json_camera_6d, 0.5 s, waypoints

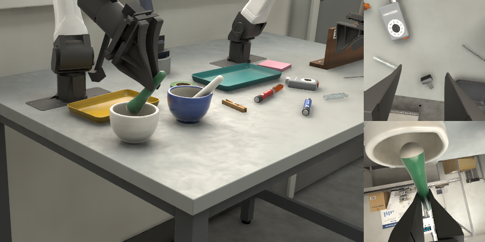R -53 -65 974, 69 68 -24, 54 -28 79, 15. L 416 -187 1397, -11 92 37, 72 -18 67, 75. Camera 392, 5 -94 -34
{"right": {"position": [-0.053, -0.065, 0.974], "rotation": [-0.476, 0.677, 0.561, 0.541, -0.276, 0.794], "gripper": 0.015}, "left": {"position": [0.416, -0.187, 1.397], "rotation": [-0.685, -0.341, 0.644, 0.720, -0.183, 0.669], "gripper": 0.075}}

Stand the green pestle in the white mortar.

{"right": {"position": [-0.057, -0.030, 0.989], "rotation": [-0.468, 0.687, 0.556, 0.542, -0.274, 0.795], "gripper": 0.005}, "left": {"position": [0.416, -0.187, 1.397], "rotation": [-0.685, -0.341, 0.644, 0.720, -0.183, 0.669], "gripper": 0.075}}
